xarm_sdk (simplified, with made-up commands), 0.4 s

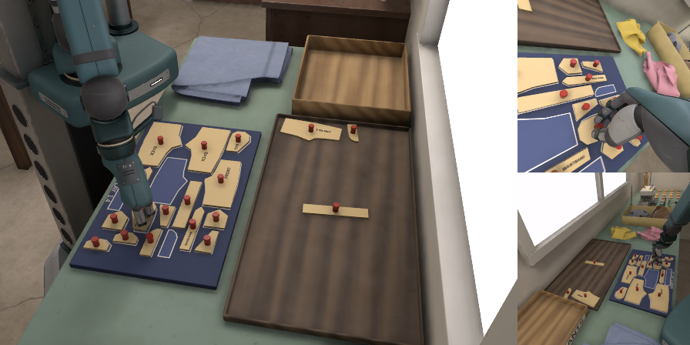R 407 -148 36, -29 14 -95, 85 -41 -33, 8, tips 15 34 125, 24 56 125, 7 58 125. Base. Camera 1023 -493 738, -50 55 -67, 74 67 0
arm.set_servo_cartesian([406.8, -148.2, 36.0, -161.0, 0.0, 64.4])
arm.set_gripper_position(70)
arm.move_thumb(15.4, 34.3, 124.6)
arm.move_index(24.3, 56.1, 125.4)
arm.move_middle(6.7, 58.3, 125.0)
base.move(0.0, 0.0, 0.0)

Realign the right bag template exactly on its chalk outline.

arm.set_servo_cartesian([408.5, -148.8, 65.2, -162.8, 0.8, 65.9])
arm.set_gripper_position(32)
arm.move_thumb(15.3, 36.3, 124.6)
arm.move_index(24.0, 55.1, 125.0)
arm.move_middle(6.7, 57.3, 124.6)
base.move(0.2, 0.0, 0.0)
